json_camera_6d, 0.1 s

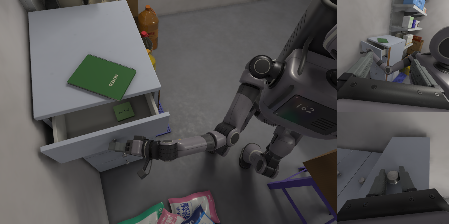R -199 134 724, -95 0 31, -30 -31 -90, 34. L 563 121 424, -83 -50 26, 56 -67 48, 94. Camera 767, 9 -47 -88
{"right": {"position": [-0.199, 0.134, 0.724], "rotation": [-0.097, 0.950, -0.297, -0.297, -0.312, -0.902], "gripper": 0.034}, "left": {"position": [0.563, 0.121, 0.424], "rotation": [0.063, -0.547, -0.835, 0.560, -0.673, 0.483], "gripper": 0.094}}

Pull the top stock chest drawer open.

{"right": {"position": [-0.173, 0.188, 0.699], "rotation": [-0.070, 0.949, -0.307, -0.290, -0.314, -0.904], "gripper": 0.024}, "left": {"position": [0.564, 0.123, 0.424], "rotation": [0.065, -0.545, -0.836, 0.560, -0.673, 0.482], "gripper": 0.094}}
